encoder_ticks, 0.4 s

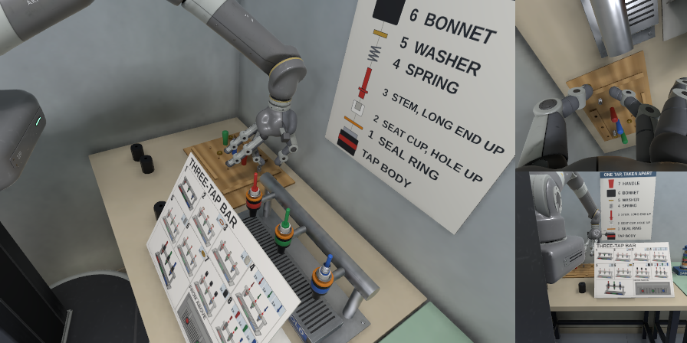R joints -20 60 -20 72 -142 -64 20, 716 92 146, -5 -1 -100, -99 11 5, 28, tips 0 -27 176, 30 123 159, 0 24 178, -30 124 157. Torso joints 886. Camera 473 -584 703, 22 73 -65, 97 -24 6
1826,2726,1825,2866,435,1317,2271,28,0,-27,176,30,123,159,0,24,178,-30,124,157,886

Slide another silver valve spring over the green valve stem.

1756,2814,1827,2776,451,1310,2168,29,0,-27,176,30,126,156,0,25,178,-30,124,157,885
